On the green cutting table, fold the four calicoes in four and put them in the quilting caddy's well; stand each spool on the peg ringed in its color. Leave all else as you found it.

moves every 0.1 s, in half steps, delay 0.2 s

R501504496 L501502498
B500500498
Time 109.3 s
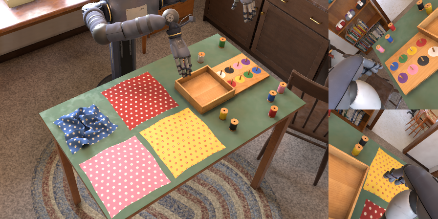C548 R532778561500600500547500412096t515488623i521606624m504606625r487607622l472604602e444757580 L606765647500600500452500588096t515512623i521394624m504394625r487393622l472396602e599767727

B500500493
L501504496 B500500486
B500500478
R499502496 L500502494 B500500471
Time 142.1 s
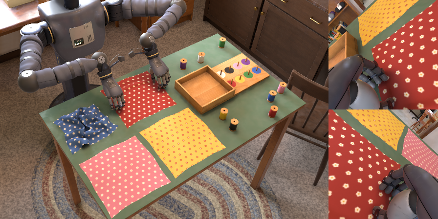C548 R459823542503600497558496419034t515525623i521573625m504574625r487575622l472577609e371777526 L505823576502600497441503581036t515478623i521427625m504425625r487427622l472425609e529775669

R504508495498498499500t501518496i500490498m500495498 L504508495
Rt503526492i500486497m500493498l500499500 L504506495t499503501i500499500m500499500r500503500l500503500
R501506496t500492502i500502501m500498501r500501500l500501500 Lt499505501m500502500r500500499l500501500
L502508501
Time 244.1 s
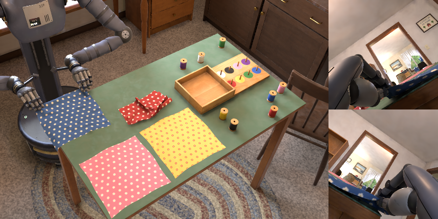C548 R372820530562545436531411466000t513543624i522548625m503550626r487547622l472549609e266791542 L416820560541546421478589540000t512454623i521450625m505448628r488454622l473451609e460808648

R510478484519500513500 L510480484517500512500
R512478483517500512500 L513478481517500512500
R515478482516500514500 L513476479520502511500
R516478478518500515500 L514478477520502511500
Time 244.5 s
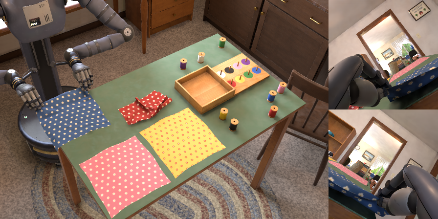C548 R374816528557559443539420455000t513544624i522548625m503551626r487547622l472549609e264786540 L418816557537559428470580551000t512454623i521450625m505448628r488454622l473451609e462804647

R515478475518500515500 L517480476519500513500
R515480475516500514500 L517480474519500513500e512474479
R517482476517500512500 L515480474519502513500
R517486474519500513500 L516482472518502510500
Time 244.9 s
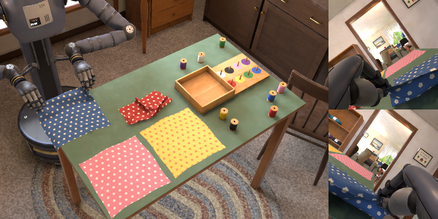C548 R377811524550572452547430446000t513544624i522548625m503551626r487547622l472549609e265780537 L421811553531572438464569562000t512453622i521450625m505448628r488454622l473451609e465800644

R518486472518500515500 L518486472518500510500
R520488473518500515500e508470482 L520488471519500513500
R520488473516500514500e513468481 L521490469519500513500
R519492470516500514500 L521490469520502511500
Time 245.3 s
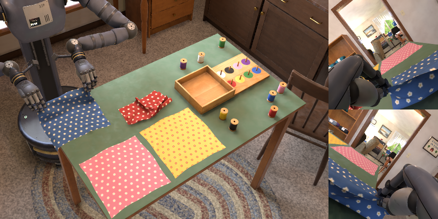C548 R379808519544581460552441438000t513544624i522549625m503551626r487547622l472549609e268776534 L423808549525581446460559570000t512453622i521450625m505448628r488454622l473451609e467794640

R520494471519500513500m502488494 L521492469520502511500
R520494471519500513500 L519494469519500513500
R519496470518500515500 L519498469519500513500
R519498469516500514500 L522500467517500512500e503474480
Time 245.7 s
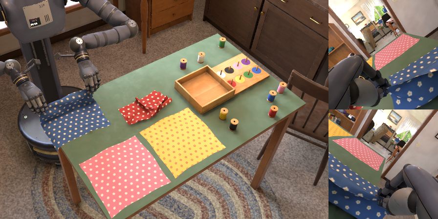C548 R383805514534590473558457431000t512544624i522548625m501551626r487547622l472549609e273771529 L428805543516590460455543579000t512453622i521450625m505448628r488454622l473451609e468789636

R521500469517500512500 L522500467517500512500
R521502469519500513500 L522502467519502513500
R521506469518500515500 L521504469520502511500
R521508469516500514500 L521508469520500511500
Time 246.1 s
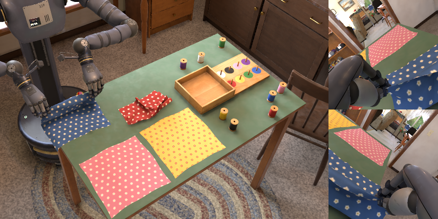C548 R387805508525596485562472427000t512544624i522549625m501551627r487547622l472549609e279768526 L431805537507596472452528583000t512453622i521450625m505448628r488454622l473451609e468785631

R520508471516500514500 L520508467517500512500
R519510469517500512500 L519510469517500512500
R519512470517500512500 L521512469519500513500
R519514470516500514500 L521514469520500511500
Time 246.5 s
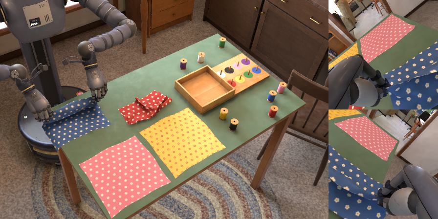C548 R390806504516599496564486424000t512544624i522549625m501551627r487547622l472549609e287766523 L435806532499599484451514586000t512453622i521450625m505448628r488454622l473451609e467782626

R520516471518500515500 L519518470518502510500
R520518473518500515500 L519520470517502512500
R519520475517500512500e532488494 L518522472519500513500
R517522474517500512500e529488495 L518522472520500511500
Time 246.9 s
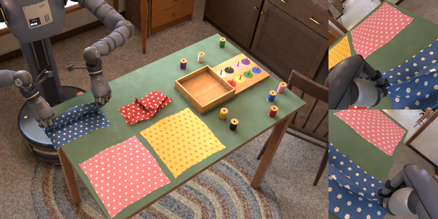C548 R394809498505599511565505424000t512545624i522549625m501551627r487547622l472549609e296765521 L439809526489599499452496587000t512453622i521450625m505448628r488454622l473451609e464779619

R515524474516500514500 L517522474518500510500
R515526475516500514500 L517524474518500510500
R516526478516500514500 L517528476520500511500
R516526478516500514500 L515526475517500512500
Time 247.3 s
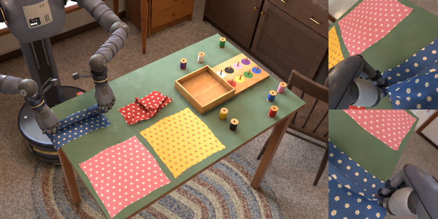C548 R397813493495597523563521425000t512545624i522549625m501551627r487547622l472549609e306764520 L442813521481597513453479586000t512452622i521450625m505448628r488454622l473451609e459777613

R513526479515500512500 L512524477516500510500
R510524484514500509500 L511524480514500509500
R508520488 L509520486
R508518490501500503500 L508518488502500501500
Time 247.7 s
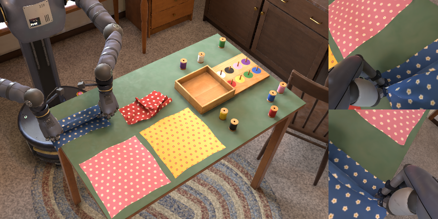C548 R399817490487593534561535429000t512545624i522549625m501551627r487547622l472549609e317765520 L444817518473593525455465582000t512452622i521450625m505448629r488454622l473451609e452774605

R507516492 L506516489
R504512493 L505514491
hold
hold
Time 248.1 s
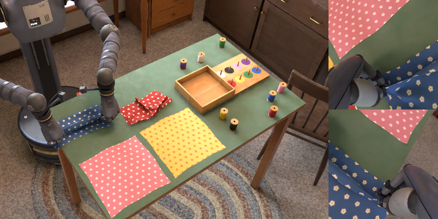C548 R400820489485592536560537430000t512545624i522549625m501551627r487547622l472549609e321766521 L445820516472592527456462582000t512452622i521450625m505448629r488454622l473451609e449773602

R503504497
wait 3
R504502495 L503504492
R504502493
hold
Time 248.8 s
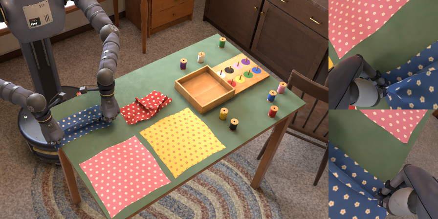C548 R400821489485592536560537430000t512545624i522549625m501551627r487547622l472549609e321766521 L445821516472592527456463582000t512452622i521450625m505448629r488454622l473451609e448773602

hold
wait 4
R505504491503500503500 L506504489503500503500
R509502486507500504500 L509502486507500504500
R514502484509500505500 L508502482509500505500
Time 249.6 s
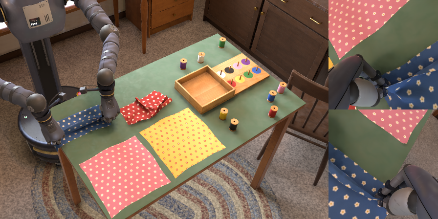C548 R400820489485592536560537430000t512545624i522549625m501551627r487547622l472549609e322766521 L445821516472592527456463582000t512452622i521450625m505448629r488454622l473451609e448773601

R512502485509500505500t507530486 L508502484507500504500t507476488m500514493r500499500
R508504490t505520491i498491496m503493496r500504500l499504500 L505502487505500504500t506485493i499508497m500508494r499495500l499496500
Rt504499498i499505499m503505498r500509500l498513501 Lt504504500i500496500m499496497r500491500l499490501
R503504497499500502500t503485500i499514500m502512498r499520502l499514500 Lt504518502i500487501m500489497r499480502l499483500
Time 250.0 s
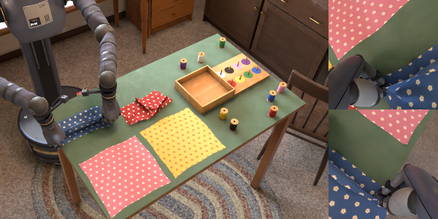C548 R401820487482590540559542431000t512545624i522549625m501551627r487547622l472549609e329765523 L446820515469590531457458580000t512452622i521450625m505448629r488454622l473451609e443769597

R504504495t503481501i500515500m501512499r500515501l501514500 Lt504521503i499485500m500488498r500485501l500488500
Rt503482502i500513500m501510500r500509499l502506499 Lt504519502i499486499m500490498r500491499l501494499
Rt500493501i500505500m501504500l501504500 Lt500507500i500494499m500496499l501496500
Rt500499500i500501500 Lt500501500i500499500
